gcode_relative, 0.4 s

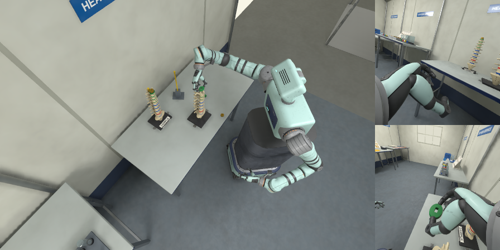R 531 -139 1150, -36 45 -82, 80 60 -2, 21, tips 14 16 91, 14 62 92, 5 38 53. L 295 268 765, 37 -84 -39, -93 -31 -20, 34, tips 13 -7 93, 13 -72 93, 5 -37 62. Base. Camera 650 559 2056, -1 -46 -89, -99 10 -4

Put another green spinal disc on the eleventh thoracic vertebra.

T1 G91 G1 X-0.2 Y0.1 Z0.1 A0.0 B0.0 C0.0 S5.8
T2 G91 G1 X-0.1 Y0.0 Z0.0 A0.0 B0.0 C0.0 S34.5
M100 (base) -16.0 -81.4 5.0
